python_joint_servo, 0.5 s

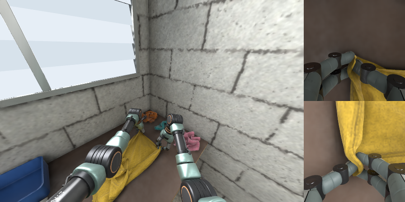R joints 41 -14 72 7 -113 -33, 588 -61 34, -5 29 -96, 71 68 17, 0, tips 0 -4 142, 12 9 146, -12 7 145. L joints 63 -12 29 -5 -73 56, 750 90 24, 32 -7 -95, -68 -71 -17, 0, tips 0 4 142, 12 -7 145, -12 -7 144. Torso joints 671. Base. Head 0 28. Camera 147 0 621, 88 0 -47, 0 -100 0
right.servo_j([0.710, -0.246, 1.250, 0.122, -1.973, -0.578])
right.gripper.move(0.000)
right.move_thumb(0.000, -0.004, 0.142)
right.move_index(0.012, 0.009, 0.146)
right.move_middle(-0.012, 0.007, 0.145)
left.servo_j([1.098, -0.218, 0.507, -0.092, -1.282, 0.975])
left.gripper.move(0.000)
left.move_thumb(0.000, 0.004, 0.142)
left.move_index(0.012, -0.007, 0.145)
left.move_middle(-0.012, -0.007, 0.144)
torso.move(0.671)
base.move(0.000, 0.000, 0.000)
head.move(0.001, 0.487)

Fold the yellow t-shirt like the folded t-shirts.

right.servo_j([0.981, -0.286, 0.748, 0.043, -1.904, -0.524])
right.move_thumb(0.000, 0.004, 0.138)
right.move_index(0.012, -0.001, 0.142)
right.move_middle(-0.012, -0.002, 0.141)
left.servo_j([1.096, -0.219, 0.510, -0.092, -1.284, 0.974])
left.move_thumb(0.000, -0.017, 0.128)
left.move_index(0.012, 0.013, 0.134)
left.move_middle(-0.012, 0.011, 0.135)
head.move(0.001, 0.490)
